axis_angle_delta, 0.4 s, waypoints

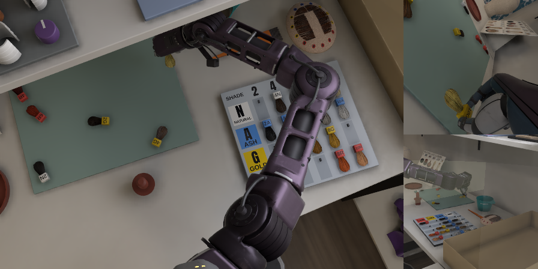R 509 -383 75, 30 -19 -94, 54 84 0, 7, tips 13 26 104, 13 54 105, 6 37 55, -8 33 50, -18 33 45. Base. Camera 128 -84 1130, 15 -17 -97, -75 -66 0

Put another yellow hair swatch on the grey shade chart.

position: -11.1 -0.1 0.1; rotation: 0.58 0.37 0.72 0.7; gripper: 0.0; thumb: 0.1 1.0 -0.3; index: 0.1 -1.0 -0.3; middle: 0.0 0.0 -0.1; ring: 0.0 0.1 -0.2; little: 0.0 0.1 -0.1
base: 0.0 0.0 0.0
